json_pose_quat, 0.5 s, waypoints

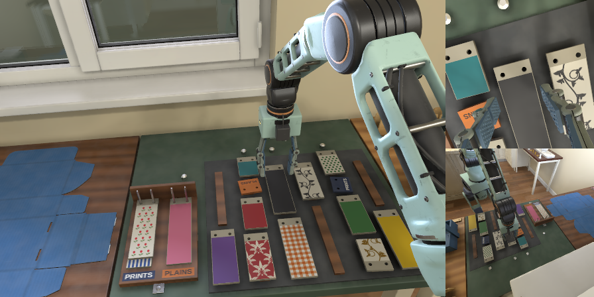R 608 -96 55, 1 1 -100, -34 -94 -1, 64. Camera -15 298 703, 73 -28 -62, -40 -91 -5
{"arm": {"position": [0.608, -0.096, 0.055], "rotation": [0.003, -0.985, 0.175, -0.002], "gripper": 0.064}}

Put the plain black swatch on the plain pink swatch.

{"arm": {"position": [0.607, -0.096, 0.039], "gripper": 0.068}}
